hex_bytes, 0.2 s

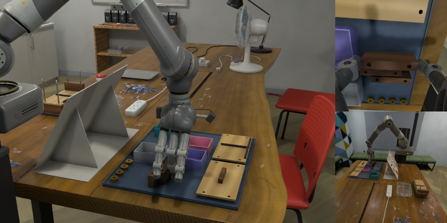R 33 520 999, 0 100 0, -29 0 -96, 94, tips 0 -63 176, 30 110 169, 0 54 178, -30 108 169. Base. Camera 609, 0 35 94, 100 0 0

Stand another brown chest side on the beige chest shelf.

6E86EC6517FE7F073E7A98008008008008047FE8008008008007BF829800800800
